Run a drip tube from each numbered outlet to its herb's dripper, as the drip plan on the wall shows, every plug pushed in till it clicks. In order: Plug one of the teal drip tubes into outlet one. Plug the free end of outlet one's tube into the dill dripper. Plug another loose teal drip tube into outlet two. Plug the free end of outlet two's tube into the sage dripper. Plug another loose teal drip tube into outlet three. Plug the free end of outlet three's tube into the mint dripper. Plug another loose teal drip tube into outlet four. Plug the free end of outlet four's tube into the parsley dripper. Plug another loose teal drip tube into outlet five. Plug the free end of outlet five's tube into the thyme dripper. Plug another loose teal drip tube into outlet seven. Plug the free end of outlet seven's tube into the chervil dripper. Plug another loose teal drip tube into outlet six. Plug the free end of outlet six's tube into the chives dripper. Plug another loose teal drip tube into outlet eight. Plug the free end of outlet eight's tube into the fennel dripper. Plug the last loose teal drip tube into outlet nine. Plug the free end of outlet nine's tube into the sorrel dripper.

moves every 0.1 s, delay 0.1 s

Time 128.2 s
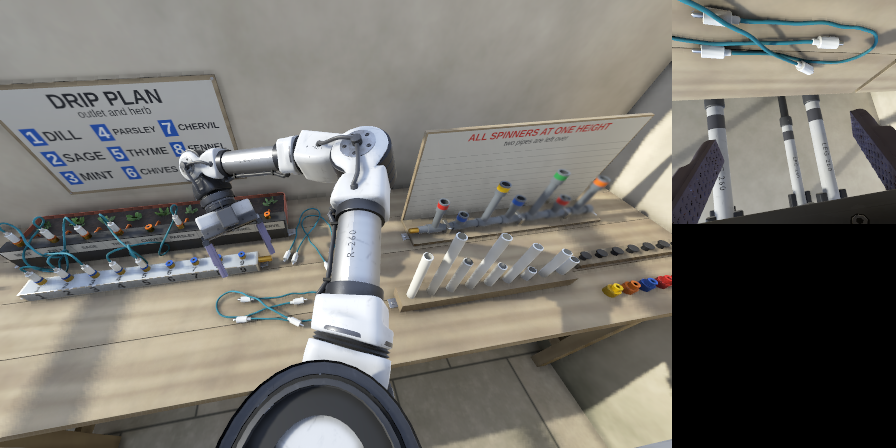C546 R457610328547564439579500561088e510550337 E491546

R546524465496469496500e510504499
R543526468497473496500e509507500
R530527477498481497500e501505501
R516525487499490498500e492497501
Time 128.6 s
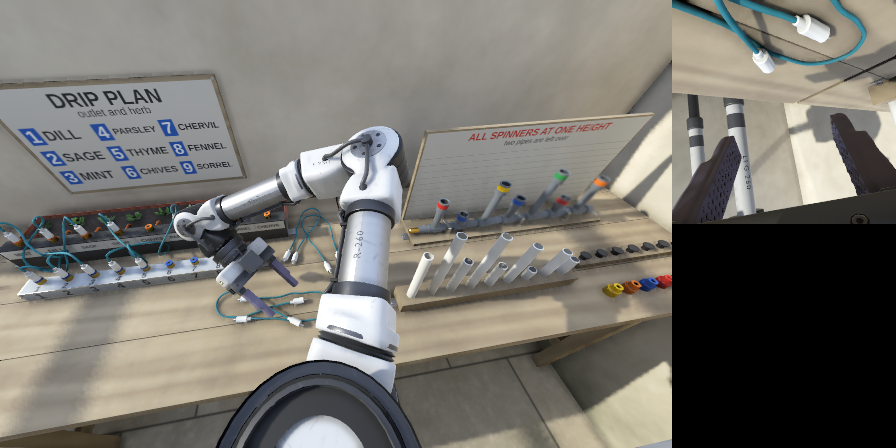C546 R475620313572558462547500588061e515550336 E491546

R506516495e491494500
R501505499500499500500
R500500500
hold
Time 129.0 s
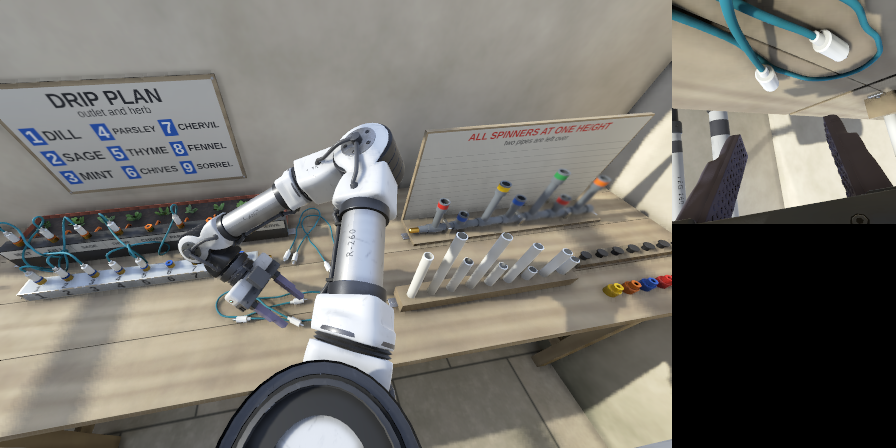C546 R478626311574557466542500591058e512549336 E491546

hold
hold
R500511498500500500474
R501522497
R501526497
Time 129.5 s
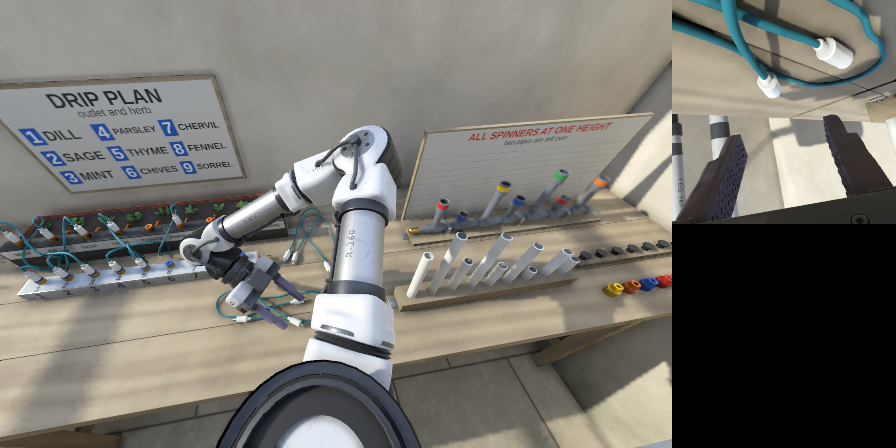C546 R478629311574557466542500591057e512550336 E491546

R501524498
R500519499
R500512500
hold
